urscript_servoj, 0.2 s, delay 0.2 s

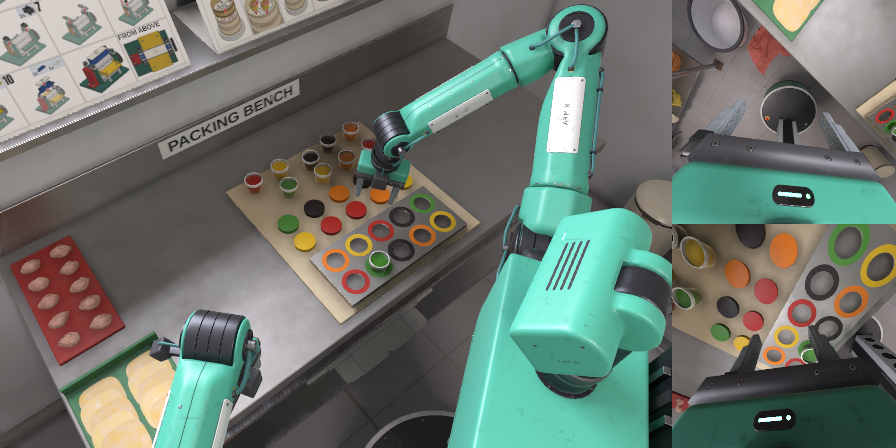R joints -9 121 -6 128 -80 55 -61, 425 -437 156, 11 -4 -99, -98 -14 -10, 70. L joints 101 40 -84 116 -76 98 -102, 482 135 261, 0 0 -100, 0 -100 0, 110. Torso joints 640. Base. Camera 261 348 1083, 19 -57 -80, -94 -35 3
servoj([-0.1629, 2.1164, -0.1069, 2.2322, -1.3888, 0.9631, -1.0571]) # right
rq_move(94) # right
servoj([1.7690, 0.6903, -1.4639, 2.0287, -1.3289, 1.7097, -1.7777]) # left
rq_move(0) # left
set_torso([0.640])
set_base([0.000, 0.000, 0.0000])

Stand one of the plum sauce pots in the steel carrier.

servoj([0.0675, 1.9841, -0.2858, 2.0873, -1.4341, 1.0642, -1.1824]) # right
set_base([0.000, 0.000, 0.0005])
